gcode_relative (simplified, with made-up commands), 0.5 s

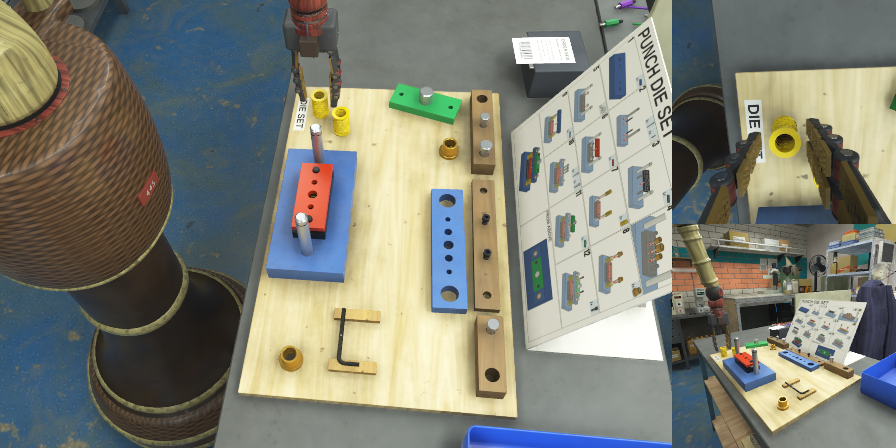R 398 330 934, 0 0 -100, 98 18 0, 50. Base. Camera 713 -472 1774, -19 51 -84, 96 28 -5

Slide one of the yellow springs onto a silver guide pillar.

G91 G1 X0.4 Y0.1 Z0.2 A0.0 B0.0 C0.0 S21.6
